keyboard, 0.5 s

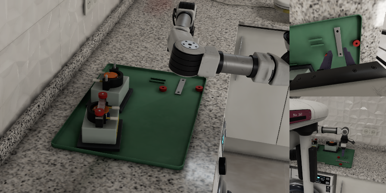R 176 777 1640, 0 100 0, 99 0 -15, 36. Base. Camera 1762, 2 48 88, 100 -5 0

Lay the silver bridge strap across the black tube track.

> d5 f44 w1 e4
